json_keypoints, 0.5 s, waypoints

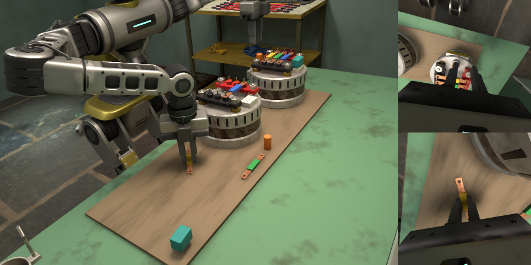R 421 -203 861, -1 0 -100, 76 65 -1, 14. L 360 246 1031, 0 0 -100, -2 100 0, 29. Base. Camera 890 -689 1338, -56 64 -52, 79 61 -10
{"right": {"points": [421.8, -203.1, 981.5, 408.3, -214.5, 861.6, 433.8, -192.5, 861.3]}, "left": {"points": [359.9, 245.4, 1151.5, 359.6, 270.5, 1031.6, 360.5, 221.5, 1031.4]}, "base": [0.0, 0.0, 0.000]}

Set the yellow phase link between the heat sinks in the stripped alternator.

{"right": {"points": [421.2, -194.9, 1031.0, 412.4, -201.1, 911.1, 428.5, -189.2, 911.0]}}
